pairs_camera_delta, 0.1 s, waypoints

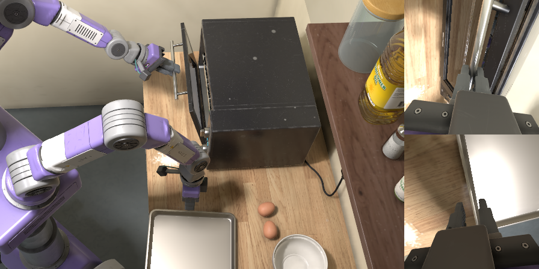R -37 204 1594, -6 64 77, -3 77 -64, 26. L -89 -205 1670, 74 26 61, 66 -44 -61, 12. Camera 1545, 6 -52 -85

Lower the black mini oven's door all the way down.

R: position x=+2 y=+0 z=+1 rotation rx=-0.1 ry=-0.3 rz=-0.4 | L: position x=-69 y=+27 z=+37 rotation rx=+1.6 ry=+8.3 rz=-5.1 grip=-12
